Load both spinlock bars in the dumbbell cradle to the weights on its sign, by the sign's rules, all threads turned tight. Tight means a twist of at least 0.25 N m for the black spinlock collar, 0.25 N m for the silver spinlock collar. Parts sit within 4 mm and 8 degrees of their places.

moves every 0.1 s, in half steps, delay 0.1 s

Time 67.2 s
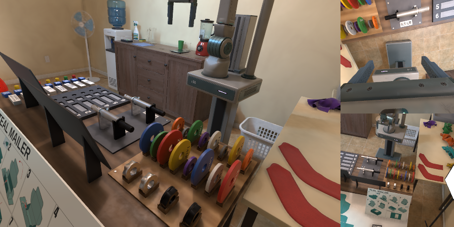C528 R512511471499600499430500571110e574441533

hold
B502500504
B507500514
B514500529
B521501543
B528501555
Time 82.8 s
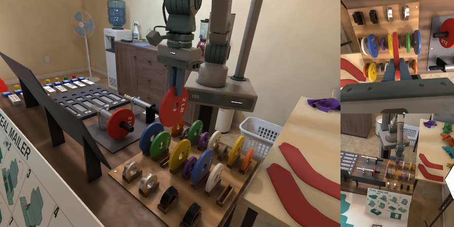C528 R508551379500600500422500563010e543454451

R413496567
R413498567
R415498567
R415498569
R415498567
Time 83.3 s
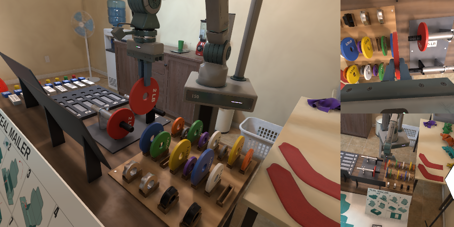C528 R482552399500600500423500563010e535453456

R413498567
R413496567
R415496569
R415498567
R415498567
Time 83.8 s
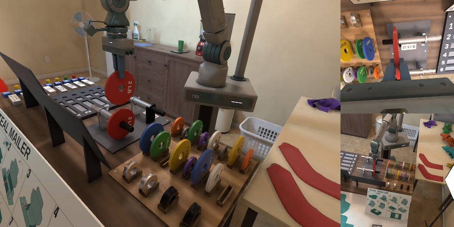C528 R457553417500600501422500563010e524455459

R415498567500500500500
R415498569
R415496567
R418496564
R426500560
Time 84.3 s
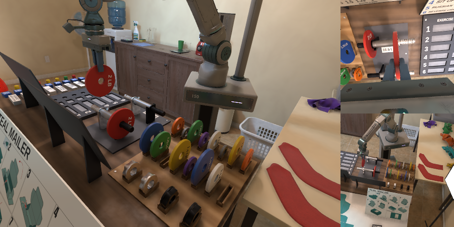C528 R433554435500600501422500563010e510462462

R439516549498500500500
R453538535
R468568524
R481590517
R490600510
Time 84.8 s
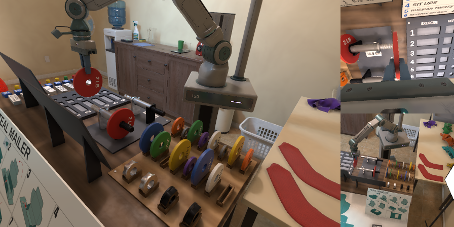C528 R417563446500600500422500563010e497472465

R495598505
R500582500
R504558499
R504526501
R502502502
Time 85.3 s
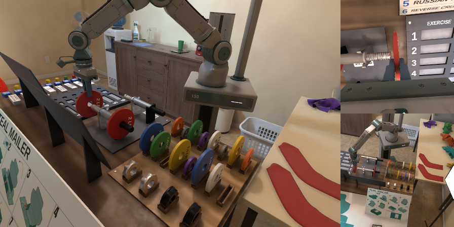C528 R416588448500600500422500563010e488482463

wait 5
R502492500
hold
hold
hold
R509494496
R518496490
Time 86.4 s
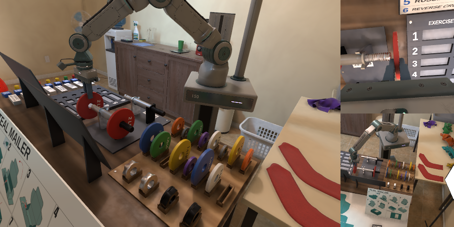C528 R416589448500600500422500563010e488483463

R521494483
R522494481
R528494477
R542494468
R545494463
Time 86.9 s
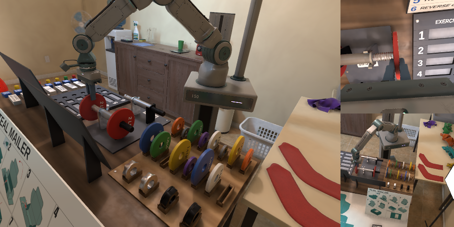C528 R421589444500600500422500563010e492480461

R545494463
R536496471
R526496480
R514496491
hold
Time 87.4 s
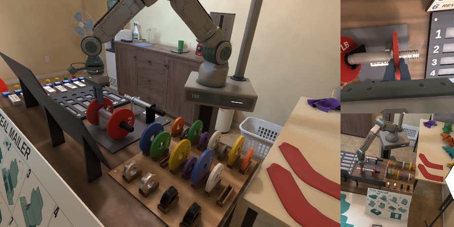C528 R432589435500600500422500563010e497476457

hold
R502500500500500500510
R500500500500500500506
hold
hold
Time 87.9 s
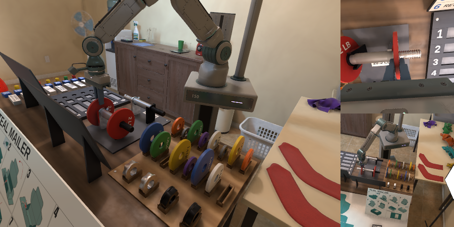C528 R432589435499600500422499563010e498475456

hold
hold
R500496500
R500476502
R502456500
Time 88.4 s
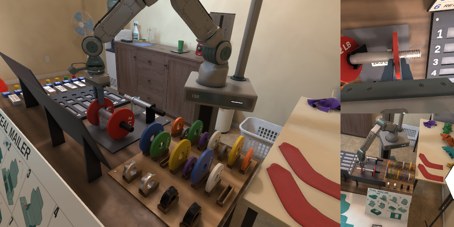C528 R432589435500600500422500563016e498475456

R513450493
R525456484500500500508
R548466468
R569476451
R581486442
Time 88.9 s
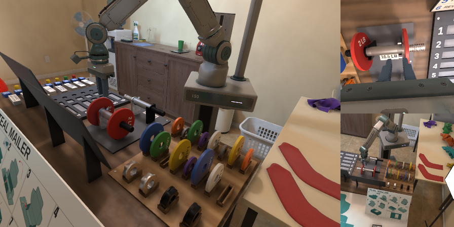C528 R440577430499600500423500563024e505468457

R584494444
R584500444
R584502444
R583504442
R583506442
